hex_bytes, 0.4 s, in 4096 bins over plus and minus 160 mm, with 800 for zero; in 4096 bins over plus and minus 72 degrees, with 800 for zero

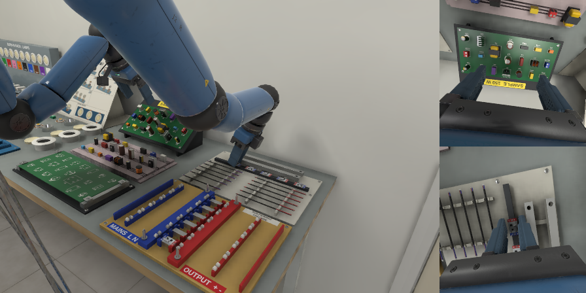R 70 392 808, -29 94 19, 55 0 84, 23. L -255 237 929, 27 87 42, -82 -3 57, 94. Base. Camera 1223, 2 40 92, 100 -5 0

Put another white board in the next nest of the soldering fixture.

8078037EE800800800DBE800800800800800800000800800800
